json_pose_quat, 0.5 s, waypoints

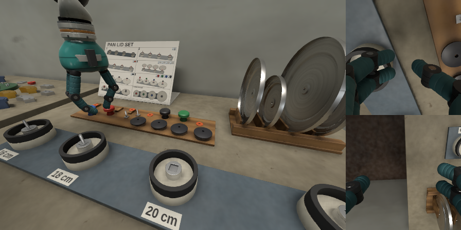R 308 -422 339, 0 1 -100, -1 100 1, 80, tips 0 -49 145, 12 48 147, -12 48 147. L 417 306 98, -2 3 -100, 92 -39 -3, 19, tips 0 19 145, 12 -18 147, -12 -17 146. Base. Head 18 29. Camera 194 28 235, 83 27 -48, 31 -95 0
{"right": {"position": [0.308, -0.422, 0.339], "rotation": [0.001, 0.004, -1.000, -0.004], "gripper": 0.080, "thumb": [0.000, -0.049, 0.145], "index": [0.012, 0.048, 0.147], "middle": [-0.012, 0.048, 0.147]}, "left": {"position": [0.417, 0.306, 0.098], "rotation": [0.016, -0.833, -0.554, 0.001], "gripper": 0.019, "thumb": [0.000, 0.019, 0.145], "index": [0.012, -0.018, 0.147], "middle": [-0.012, -0.017, 0.146]}, "base": [0.000, 0.000, 0.000], "head": [0.316, 0.504]}

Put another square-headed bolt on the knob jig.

{"left": {"position": [0.517, 0.321, 0.072], "rotation": [0.000, -0.864, -0.503, -0.005], "thumb": [0.000, 0.019, 0.146]}, "head": [0.314, 0.503]}
